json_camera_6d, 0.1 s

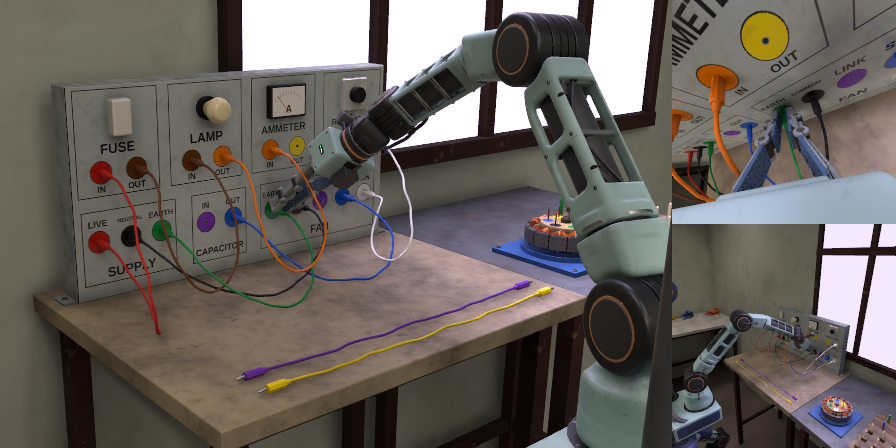R -93 -37 1542, -67 51 54, 70 20 68, 11. Base. Camera 504, 2 -96 -28
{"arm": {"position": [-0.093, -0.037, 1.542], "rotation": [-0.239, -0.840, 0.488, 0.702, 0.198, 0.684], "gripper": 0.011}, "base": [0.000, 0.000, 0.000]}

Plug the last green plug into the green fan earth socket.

{"arm": {"position": [-0.093, -0.037, 1.542], "rotation": [-0.239, -0.839, 0.488, 0.702, 0.198, 0.685], "gripper": 0.024}, "base": [0.000, 0.000, 0.000]}
